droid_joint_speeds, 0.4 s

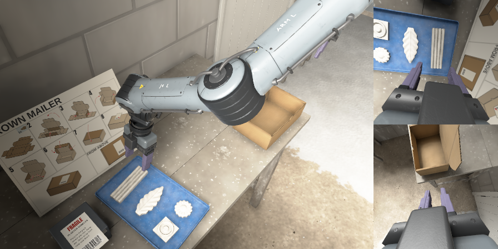R joints 42 77 -101 125 -24 -9 26, 210 -215 988, 1 55 -83, 100 -3 0, 26. L joints 13 57 -34 68 -57 -35 166, 373 569 885, 1 21 -98, 100 4 2, 66. Torso joints 645. Base. Camera -90 857 1630, 45 -50 -74, -72 -69 3

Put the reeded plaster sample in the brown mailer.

[0.00, 0.00, 0.00, 0.00, 0.00, 0.00, 0.00, 0.73, 0.15, -0.28, 0.24, -0.75, 0.15, 0.01, -0.46, 0.29, 0.001, 0.000, 0.000, 0.000]
